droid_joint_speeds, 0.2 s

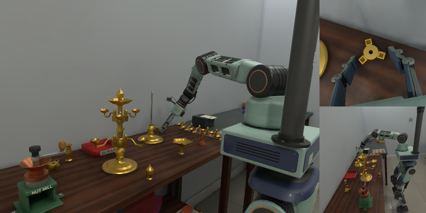R joints 23 76 -22 52 67 55 -102, 715 -261 23, 46 31 -83, 57 -82 0, 78. Torso joints 398. Base. Camera -216 786 413, 67 -72 -18, -73 -68 3

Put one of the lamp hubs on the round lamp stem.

[0.01, 0.00, 0.00, 0.01, 0.00, 0.00, -0.01, 0.73, 0.000, 0.000, 0.000, 0.00]
